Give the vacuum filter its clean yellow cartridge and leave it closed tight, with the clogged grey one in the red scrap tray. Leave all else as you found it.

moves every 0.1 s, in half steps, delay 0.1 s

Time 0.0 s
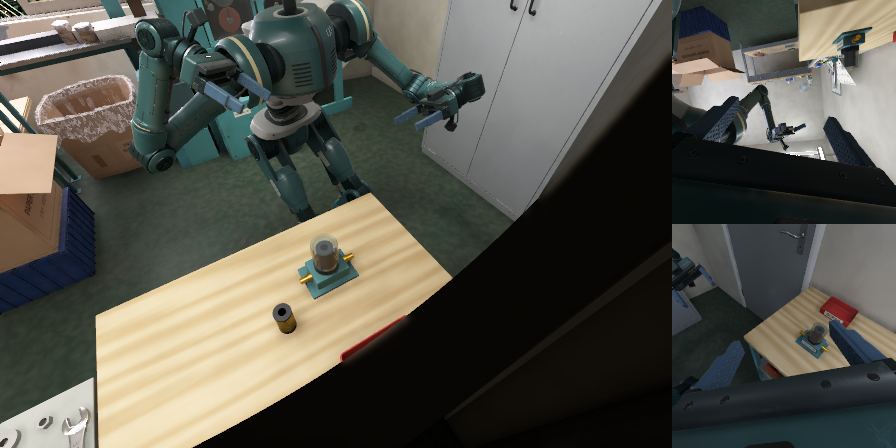C549 R456570398582548468479473406110e374610416 L542613442411523460530463412110e567632529

hold
R500496500 L500496500
R500484500e500484500 L500484500e500484500
R500468500e500468500 L500466500e500466500
R500454500e500454500 L500452500e502456499
R500448500e498448496 L500450500e502454499
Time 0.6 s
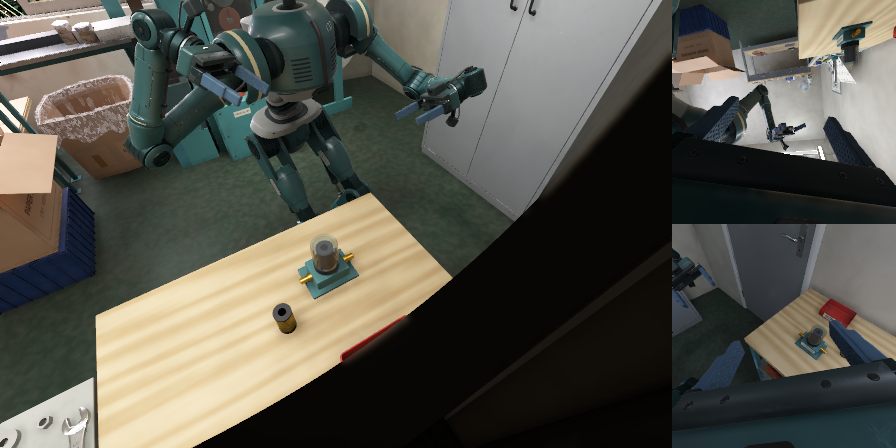C549 R456565398582548467479473406110e374606416 L542608442411523460530463412110e568628529

R500448500e499448498 L500450500e502454499
R500454500e500454500 L500454500e500456500
R500458500e500458500 L500458500e500458500
R500460500e500460500 L500460500e500458500
R500462500e500462500 L500462500e500460500
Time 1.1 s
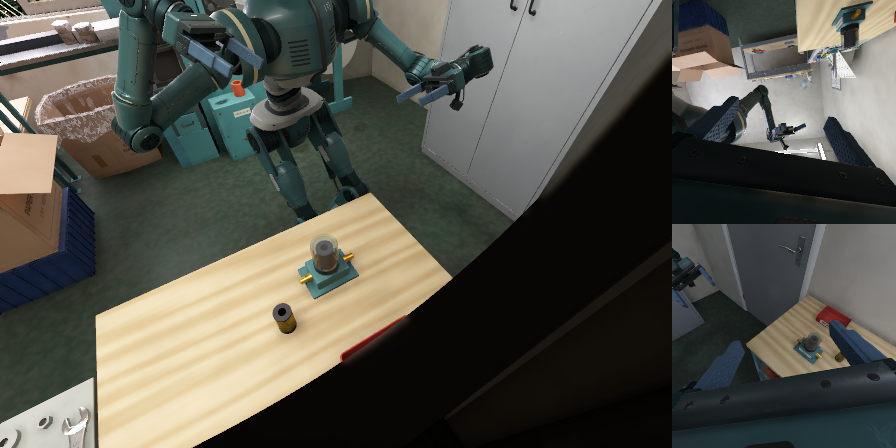C549 R456552398581548468479473406110e374593415 L542595442411523460530463412110e568616529

R500462500e501464502 L500462500e498460501
R500470500e503472505 L500470500e496462502
R500484500 L500484500e496478502
Le498494501
hold
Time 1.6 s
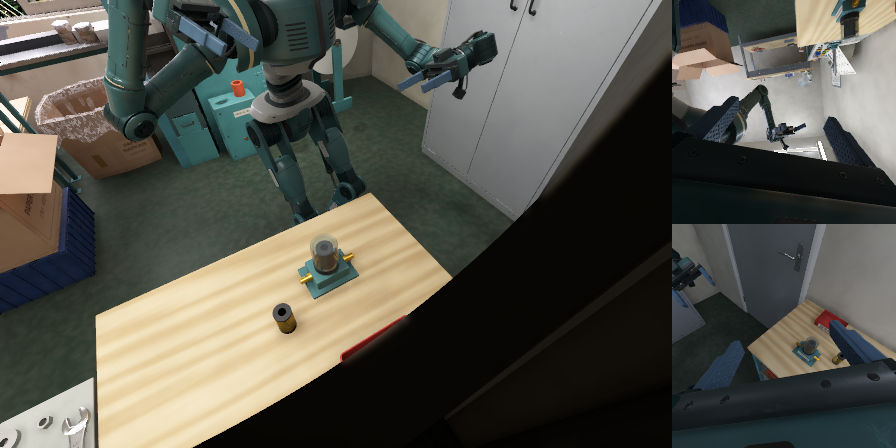C549 R456545398582548468479473406110e374585416 L542588442411523460530463412110e567607529

hold
hold
hold
R500500500 L500500500 B500498500
B501495500
B502491501
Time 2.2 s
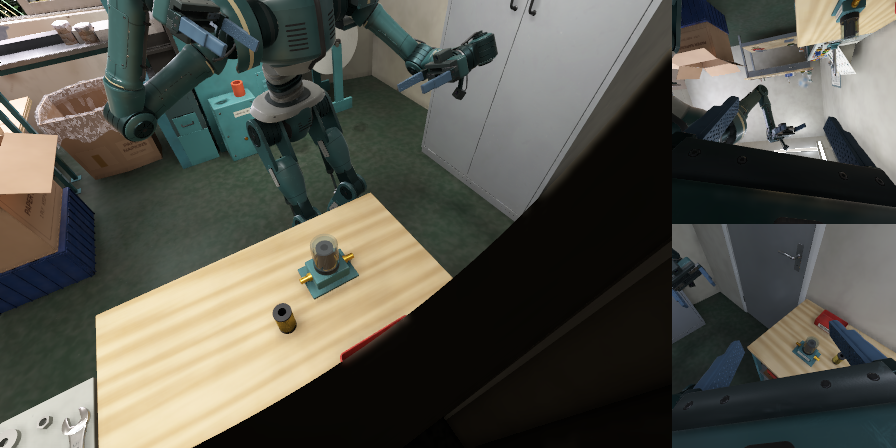C549 R455545398581548467479473406110e374585416 L541588442411523460530463412110e567607529

B504486501
B504481502
B505478502
B506474502
B507471502
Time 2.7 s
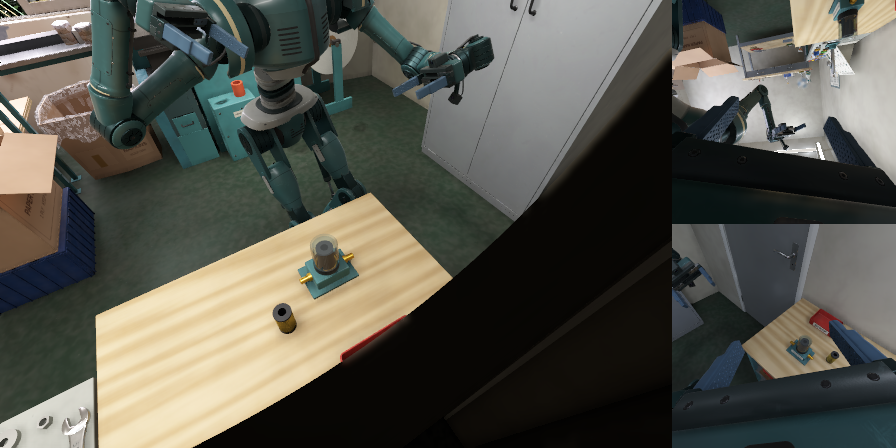C549 R451545390582548468479473406110e370585408 L537588435412523459531463412110e563607523

B507469503
B507467503
B508464503
B509462503
B509462503
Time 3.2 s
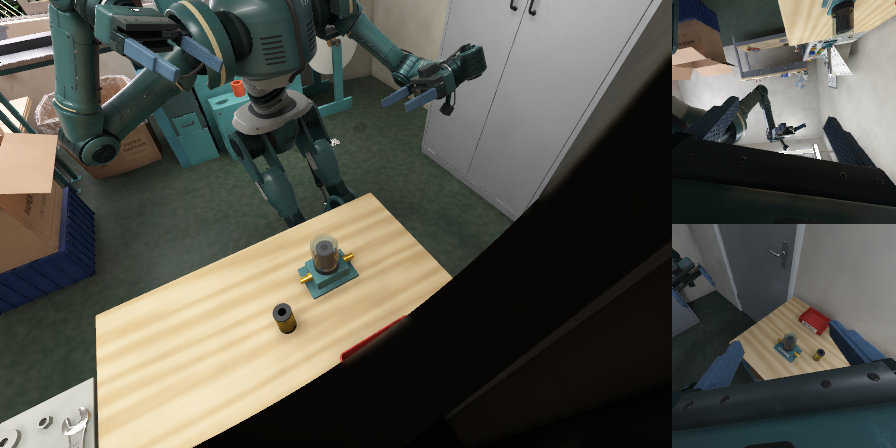C549 R442545374582548469480473406110e362585393 L528588420412523458532463413110e553607509

B509462503
B508462503
B508463503
B508464503
B508465503
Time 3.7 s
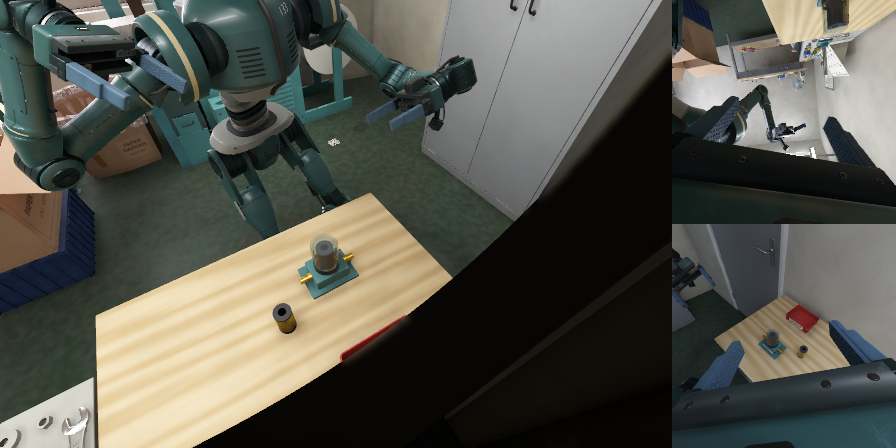C549 R433545356582548470481473406110e352585374 L517588403413523457533463413110e542607492

B508467502
B507470502
B506473502
B505477502
B505480502
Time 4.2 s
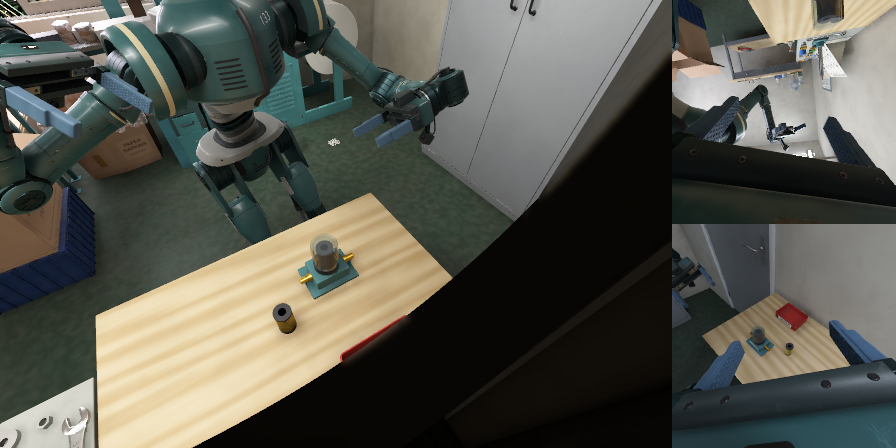C549 R425545342583548470482473405110e344585358 L509588389413523457533463413110e533607478

B504484501
B503488501
B502492501
hold
hold
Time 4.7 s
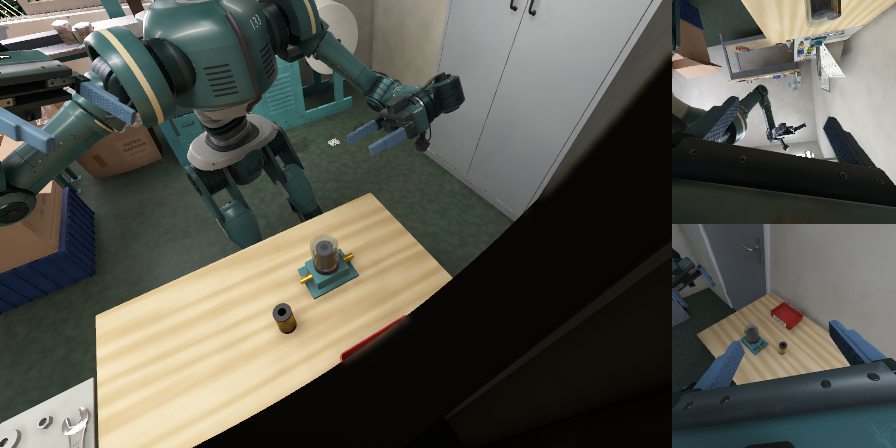C549 R422545336583548471483473405110e340585351 L506588384413523456534463414110e529607472

hold
hold
hold
R505516497504506503465 L491506487503504487485
R511532495509512504500 L482510473503508476500
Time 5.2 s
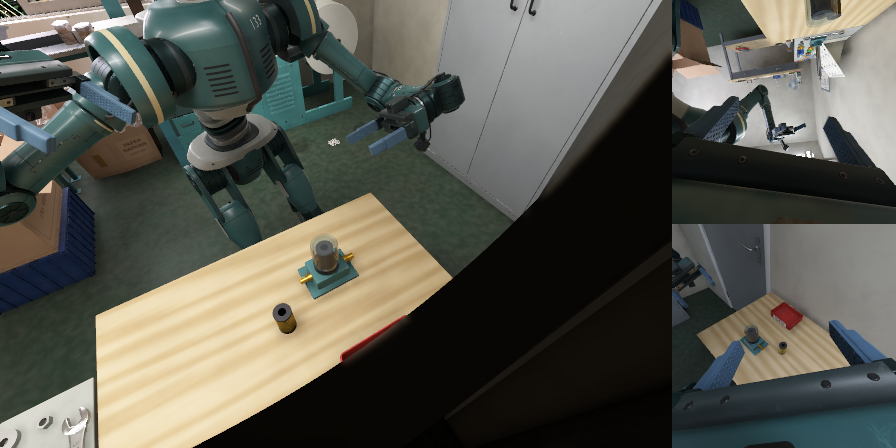C549 R422545336583548471482473405110e340585351 L506589384413524456533463413110e529607472

R515546490513518507500 L476512465505512470500
R516550487514522509500 L475516464508512467500
R517548480514522509500 L474516462507512465500
R518544473514522509500 L475518464506514463500
R519546470515522508500 L475518461506514463500
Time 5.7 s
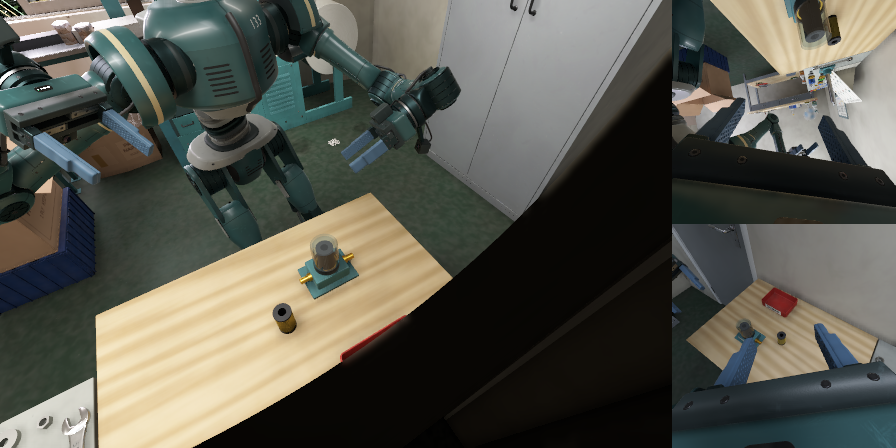C549 R427558332573558463467482407075e339585352 L500592374420551468512461409095e530599460

R520548474515522508500 L478518462506512463500
R522552477515522508500 L478518462506512463500
R524554481514524509500 L478518462506512463500
R522558486514524509500 L478520462507512465500
R521560489515522508500 L479522464507512465500
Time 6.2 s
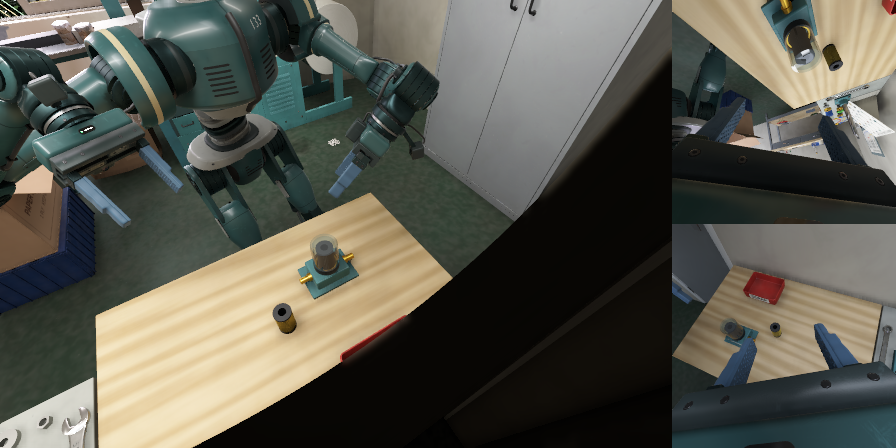C549 R433571325559569457448491415075e337577350 L494597364438576480489466407095e528587445

R520562494515522508500 L479522464506512463500
R518564500515522508500 L482522464506512463500
R516564505515522508500 L482526464507512465500
R514566509515522508500 L483528466507512465500
R507566514515522508500 L485532467506514463500
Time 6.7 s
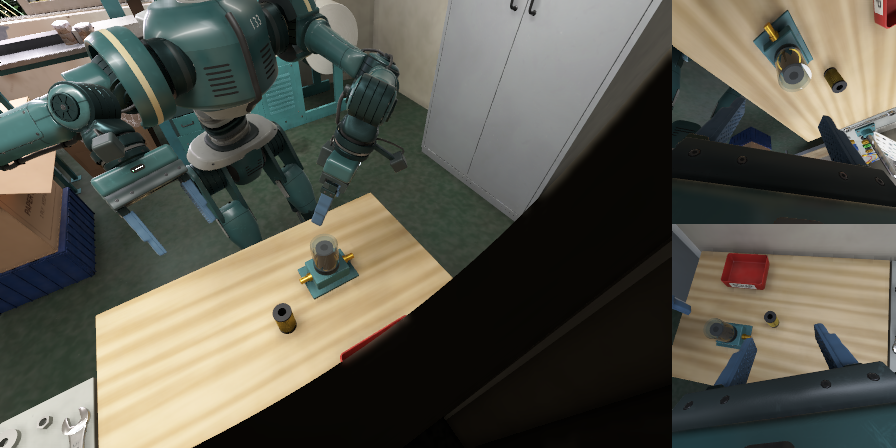C549 R438589325544579456432497427075e339563346 L488604354465593491469480407095e519576431

R504564516515522508500 L487534471506514463500
R500562518515522508500e533450481 L491540478505512466500
R499560516515520508500e537460481 L497544486506510468500
R499552512514518509500e537466481 L501540493502508474500
R500540504511516508500 L501532497501514484500
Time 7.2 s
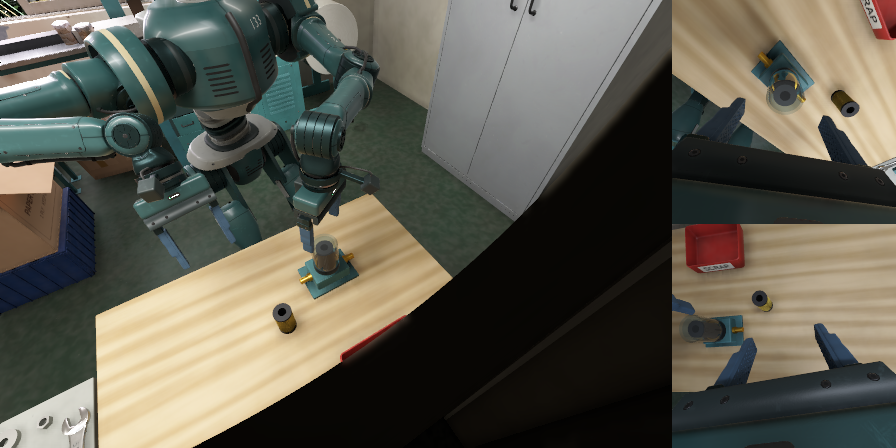C549 R438606328529587460419500442075e348548341 L486615348495600500455497411095e507571421

R501524502 L502520499501550493500
L502506499501582497500
L500498500500562500500
hold
L500502500
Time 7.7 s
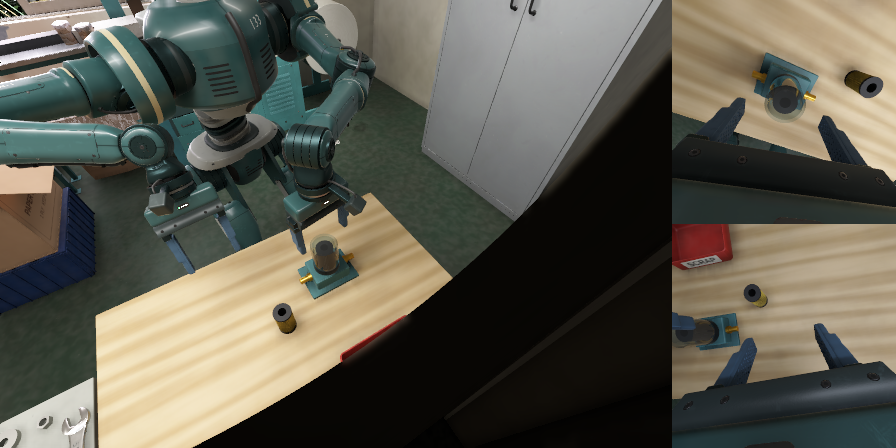C549 R438610329524589461416500446075e353544338 L487618348500600500421500438095e505570420

L500502500500500500500
hold
L500504500500502500490
L499522498500512500500
L496544497500524500500
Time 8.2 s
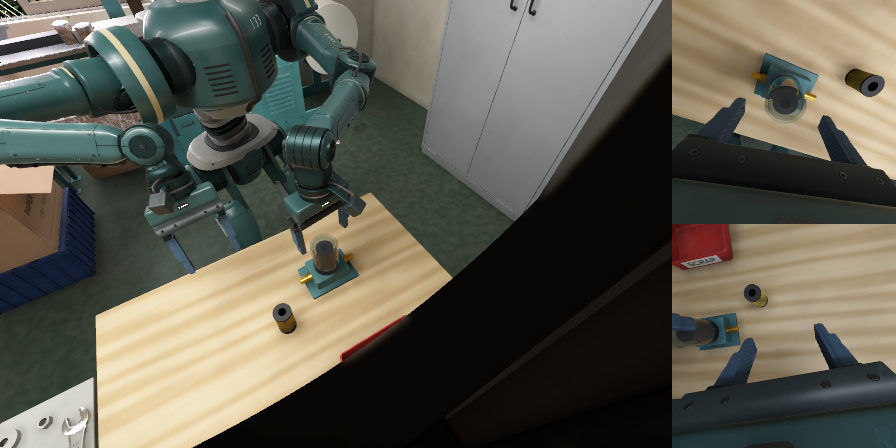C549 R438610329524589461416500446075e353544338 L487619348500600500420500440090e505570420

L496560497500532500500
L499566498498536501487
L500556500498530501500
L500544500500522500500
L500522500500514500500
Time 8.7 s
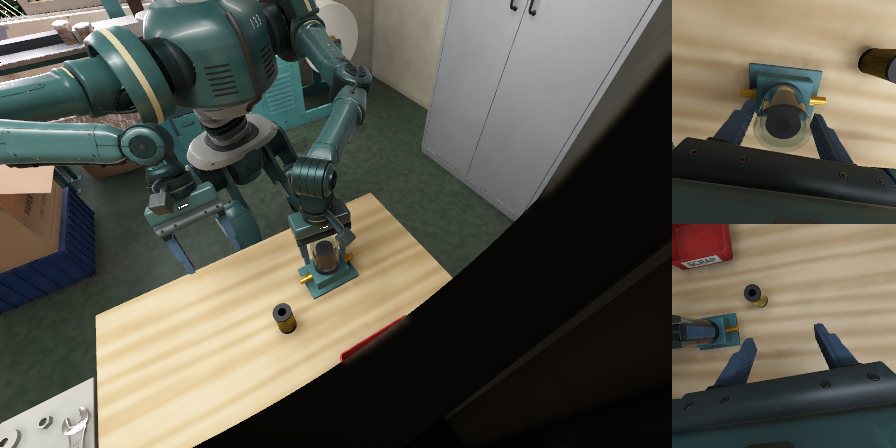C549 R438610329524589461416500446075e352544338 L486634347500600500407500464072e504577421

L500508500e497510499
L502500499500500500500e498506501
L500500500500498500476e497504499
hold
hold
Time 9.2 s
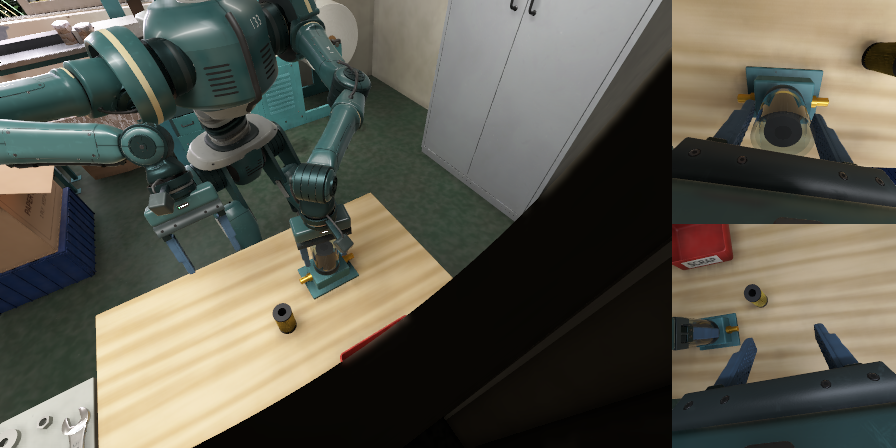C549 R438610329524589461416500446075e352544338 L486636347500600500406500467067e503579421

hold
hold
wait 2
L497508499500498500500
L497514499500488500500
L497516499500458500500
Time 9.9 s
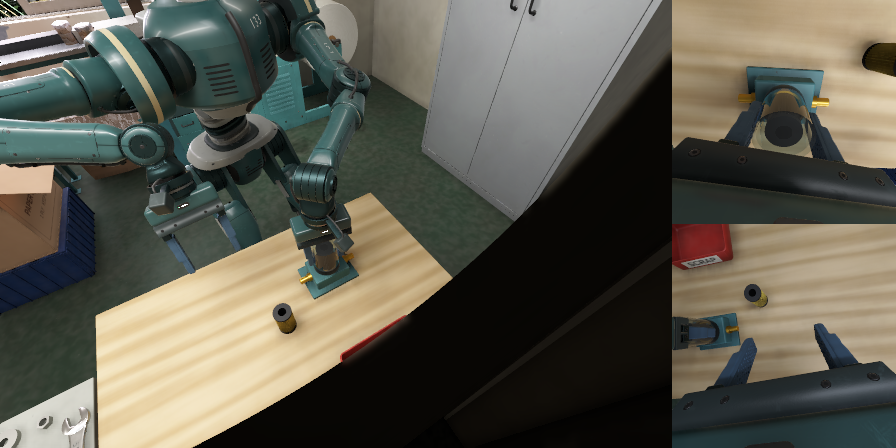C549 R438610329524589461416500446075e353544338 L486636347500600500406500466058e503579421

L498516501500426500500
L498514501500402500500
L497512499500390500500
L497512499500386500500
R499500498 L497510499500386500500
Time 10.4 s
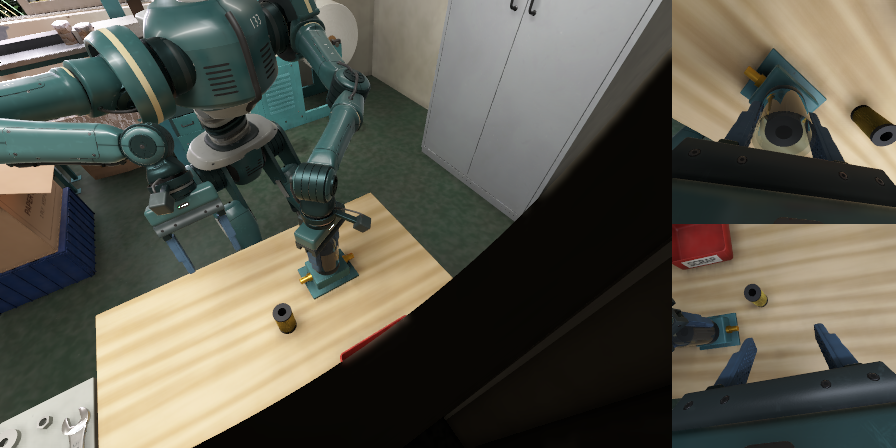C549 R438610329524589461416500446075e353544338 L486635347500600500455500411058e502580421

L497508499500384500500e494518501
L497506499500384500500
L497506499500386500500
L497504499502386499500
L497502499502386499500
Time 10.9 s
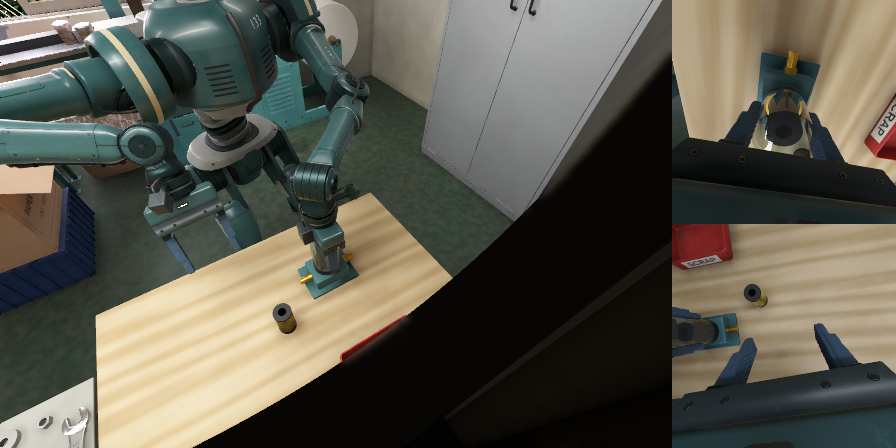C549 R438610329524589461416500446075e352544339 L486635347500600500555500416058e502582421

L497500499502386499500
L497500499502384499500e488512499
L497500499502384499500
L497500499502386499500
L497500499502386499500
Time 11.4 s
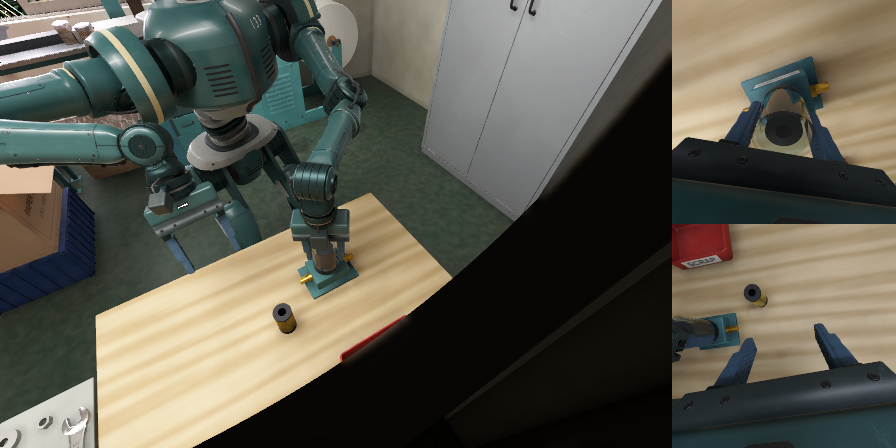C549 R438610329524589461416500446075e352544339 L486635347500600499600500505058e500585421

L497500499502384499500
L497500499502384499500
L499500498502384499500
L499500498502386499500e498492496
L499500498502386499500
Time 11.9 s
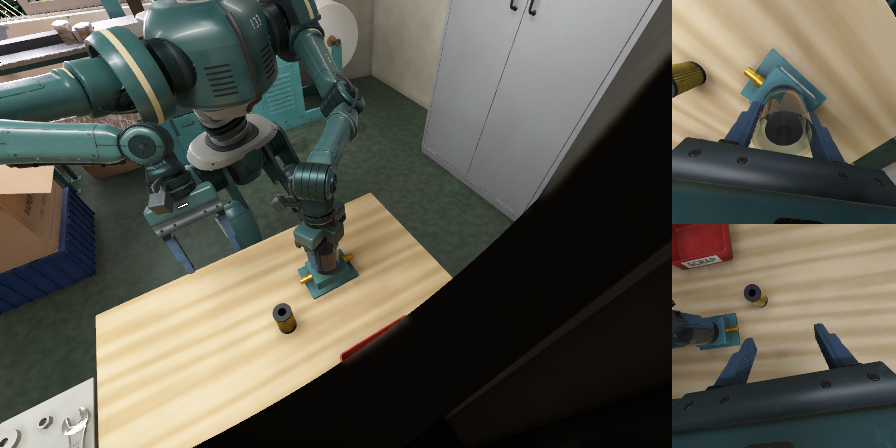C549 R438610329524589461416500446075e352544339 L486635347500600499546501589058e499587421

L497500499502386499500
L498500501502386499500e499494498
L498500501503386501500
L498500501503384501500
L498500501500394500500
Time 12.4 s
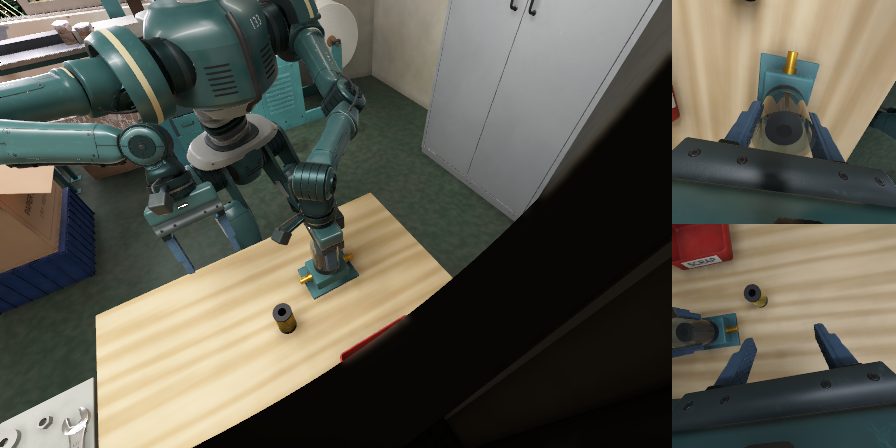C549 R438610329524589461416500446075e352544339 L486635347500600499446501584058e499586421

L498500501501432502500
L498502501501474502500
hold
hold
L500500500500500500500
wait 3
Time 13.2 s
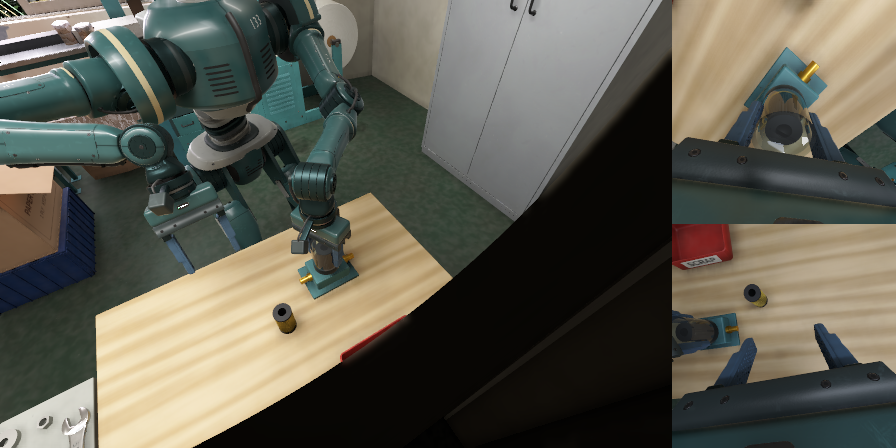C549 R438610329524589461416500446075e352544339 L486635347500600499417501556058e498587421

L500500500500500500510
hold
hold
hold
L500500500500504500500
L500500500501534502500
